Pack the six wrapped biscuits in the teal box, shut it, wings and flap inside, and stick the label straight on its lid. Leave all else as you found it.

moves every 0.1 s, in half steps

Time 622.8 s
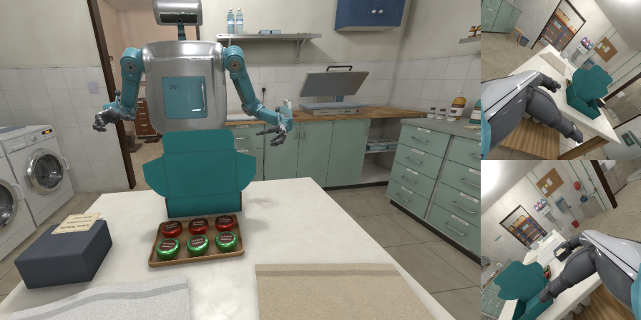C521 R388536451585516450449506414096t515488623i521606624m504606625e341539565 L527562481412516456455491589096t515512623i521394624m504394625e517540580

hold
Rm500498500
Ri498500500m500481499
Ri496500500m500456485
Ri495500500m501445462
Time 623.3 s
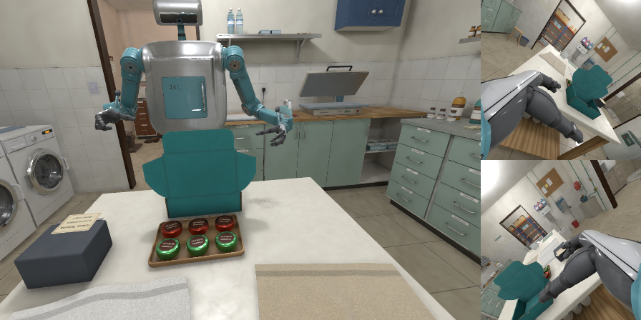C521 R388536451585516450449506414085t515488623i518605624m504572617e341539565 L527562481412516456455491589096t515512623i521394624m504394625e517540580

Rm502460457
Ri498500500m502483469
Rm501496487
Rm500499493
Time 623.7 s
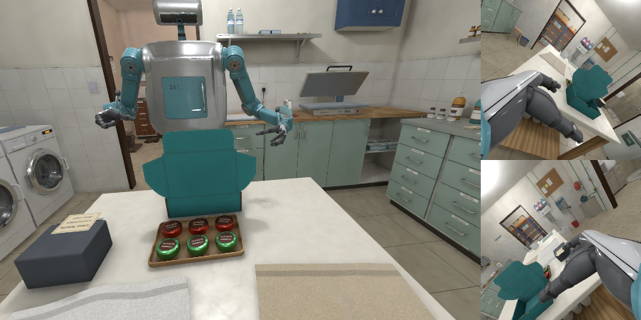C521 R388536451585516450449506414072t515488623i516605624m506544578e341539565 L527562481412516456455491589096t515512623i521394624m504394625e517540580

Ri500499500
R477508490503500507500t500506501i500494501m500500497 L495490483503498492500t500494501i500506501m500506500
R444518472509500518500t500511501i499491501 L485476457509494481500t500489501i500511501m500512500
R420526459514500525500t500508501i500492501 L477464437510490475500t500489501i500512501m500512500
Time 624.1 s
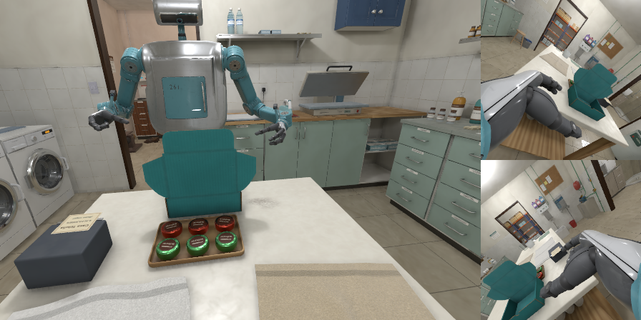C521 R380539448584525451448505415060t515496624i515597625m506544574e336537563 L525559475414525455452491587086t515504624i521404626m504403625e519539580

R414528456514500527500t500506500 L474460430511488473500t500488500i500512500m500512500
R414528456514500527500t500506501i500492501m500500499 L476460431511490471500t500488500i500511500m500512500
R416528457515500529500t500501500i500499500m500499500 L475460433511490471500t500488500i500511500m500512500e548494468
R414528456515500529500m500499500 L476458431511490471500t500488500i500511500m500512500e527516448
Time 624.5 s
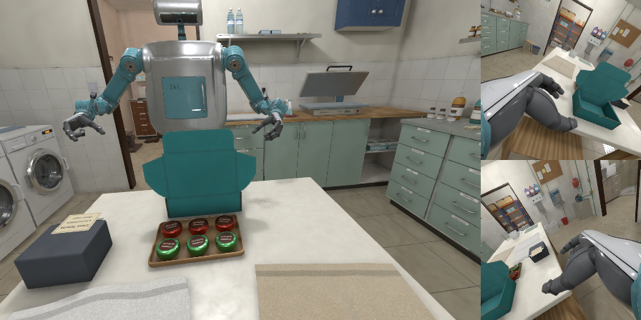C521 R362546439577546455448504415052t515500625i515592626m506543574e320528553 L520552461425545452444495583057t515490624i521418626m504417625e528536577

R414528456513500529500m500500501 L476458431511488471500t500489500i500511500m500512500
R414530456514500527500m500501500 L478460431511488471500t500490500i500510500m500510500
R416530457514500527500 L478462431511488471500t500493500i500506500m500505500
R416530457513500529500 L478462431511488471500t500497500i500503500m500503500
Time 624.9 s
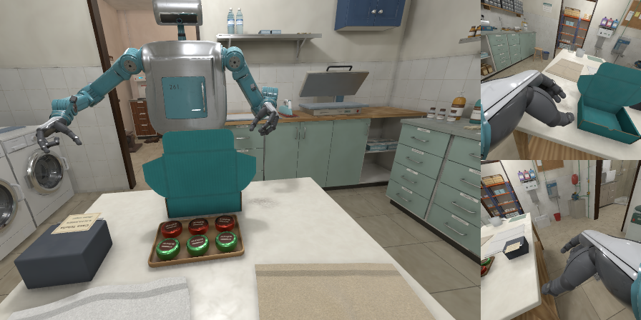C521 R344553430566564461448502415055t515499624i515594625m506544574e310517542 L515544446440563451438501578035t515478625i521429626m504428625e530543559

R419530455515500529500 L476462431511488471500t500501500i500502500m500501500
R417530455515502529500 L476462431511488471500t500496499i500504499m500503499
R416528457513502529500 L476462431511490471500t500498500i500501500m500501500
R436520469511500520500 L483470448510492479500i500499500
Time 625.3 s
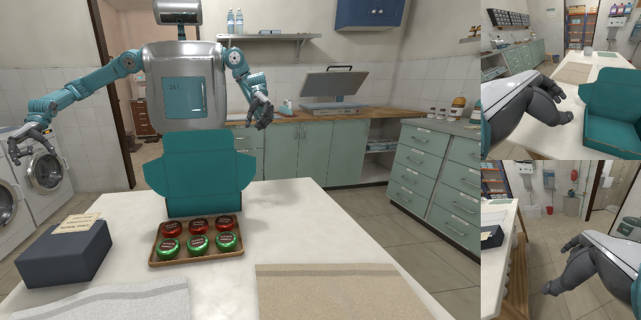C521 R326559421552579468447500415055t515499624i515594625m506544574e305509530 L511537432457577453433508573031t515476624i521431625m504430625e530546534

R470508487504500511500 L492486474
R494502499
hold
hold
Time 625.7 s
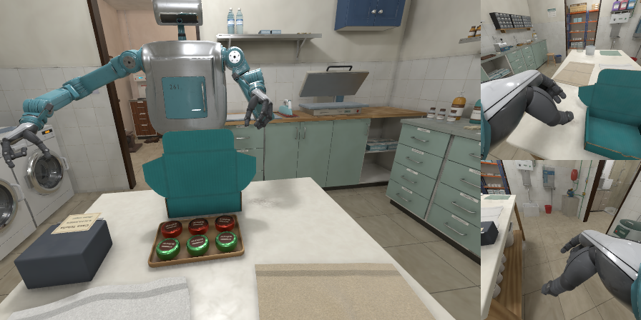C521 R324560421550581469447499415055t515499624i515594625m506544574e305508528 L511536431459578453432508573032t515477625i521430625m504430625e529545528

L500500500
hold
B501503500
B503511501
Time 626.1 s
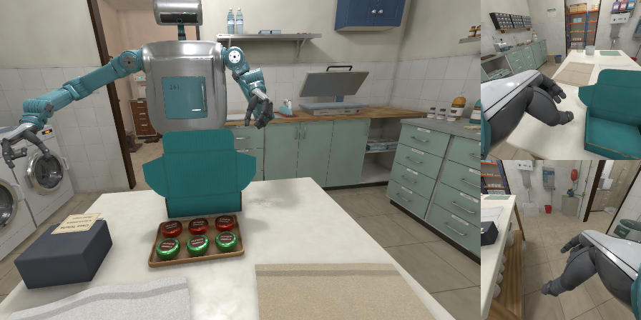C521 R325560420550581469447500415055t515499624i515594625m506544574e305508527 L511535431459578453432508573032t515477625i521430625m504430625e530545528

B505522503
L504502499500500500500 B508532504
L506502499 B510541505
B512550506
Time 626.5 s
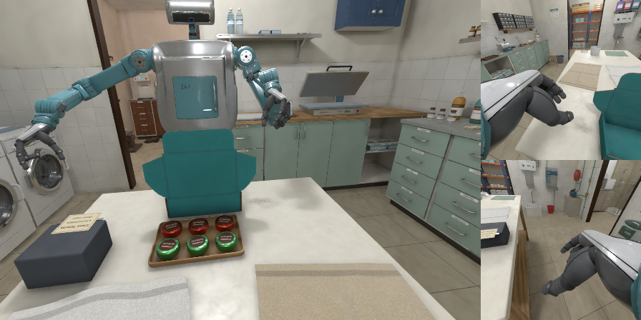C521 R342560416550581469449500414055t515499624i515594625m506544574e319508524 L528536429460579453431509572032t515477625i521430625m504430625e543545526

B514556507
B515560508
B515563508
B515564508
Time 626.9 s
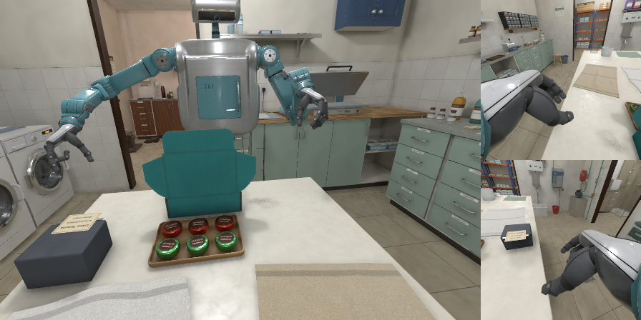C521 R372560409551581471451500413055t515499624i515594625m506544574e346508516 L558536426461579452429508570032t515477625i521430625m504430625e570545524

B515563507
B515560507
B514556507
B512550506
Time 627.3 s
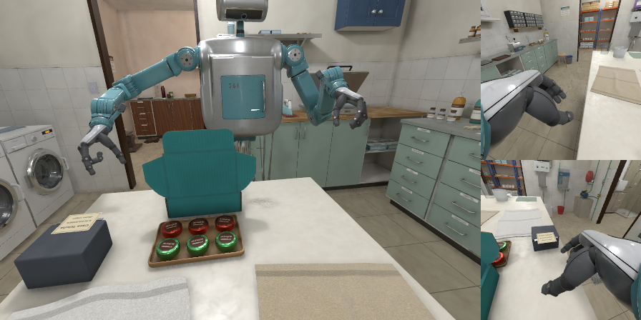C521 R402560403551581472452500412055t515499624i515594625m506544574e373508509 L588536424462578451428508569032t515477625i521430625m504430625e598545522

B510542505
B508532504
B505522503
B503511502
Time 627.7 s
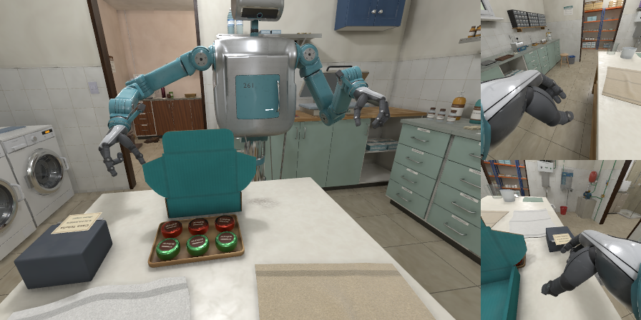C521 R417560400552581472453499412055t515499624i515594625m506544574e389508506 L602536423463578450427508568032t515477625i521430625m504430625e613545522

hold
hold
hold
hold
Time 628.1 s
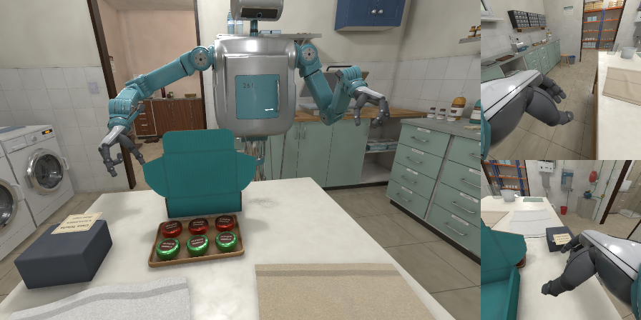C521 R416560400552581472453500411055t515499624i515594625m506544574e390508506 L601536423463579450427509568032t515477625i521430625m504430625e614545522

hold
hold
hold
R500502500
